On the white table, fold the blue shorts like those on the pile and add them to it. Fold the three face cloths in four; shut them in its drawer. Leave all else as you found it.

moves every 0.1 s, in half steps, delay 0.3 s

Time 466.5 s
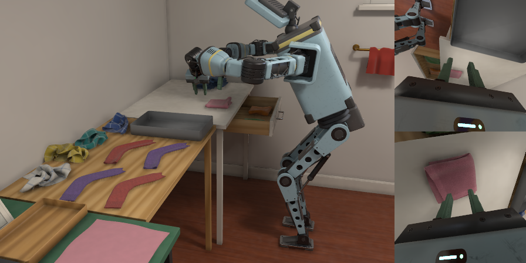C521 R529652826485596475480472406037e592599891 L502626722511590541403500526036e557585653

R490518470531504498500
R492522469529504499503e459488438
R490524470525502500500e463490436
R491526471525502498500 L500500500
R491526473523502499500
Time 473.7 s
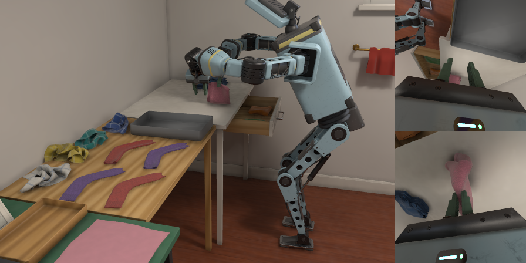C521 R530644827491593535474531409009e578585872 L502626722511590541403500526036e557585653

R518480536502502499500e522470529
R518490536502502499500e523486531
R518496536
R517498534502502499500
R518500536
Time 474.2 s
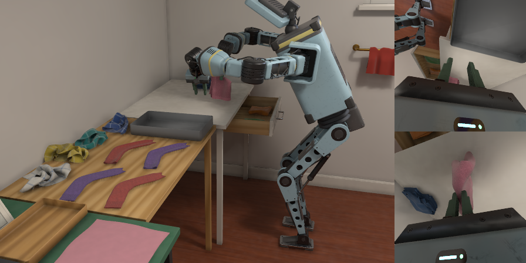C521 R534636837492593537473533410009e583578880 L502626722511590541403500526036e557585653

R518500536
R518500536
R517500534500502500500
R517500534
R517500534
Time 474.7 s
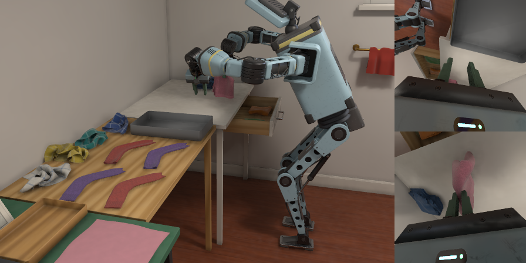C521 R539636847492592538472534410009e590578888 L502626722511590541403500526036e557585653

R519500534
R519500532e526496523
R517500532500502500500e526496521
R516498530e525496519
R518500528
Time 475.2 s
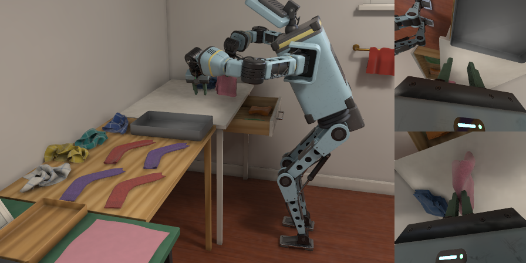C521 R544636856492592537471534410009e598578896 L502626722511590541403500526036e557585653

R516500529
R515502527
R514500523
R509500514
hold
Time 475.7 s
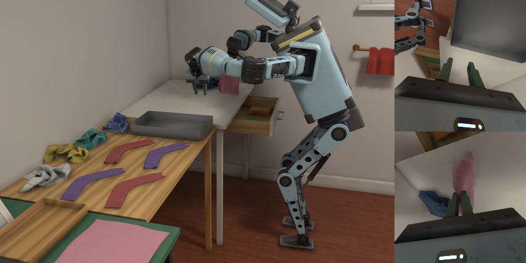C521 R549636864493592537471534411009e605578901 L502627722511590541403500526036e557585653

hold
hold
hold
hold
hold
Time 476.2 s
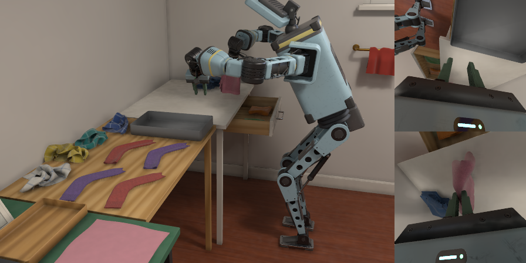C521 R550636867493592537471534411009e607578902 L502626722511590541403500526036e557585653

hold
hold
hold
hold
hold
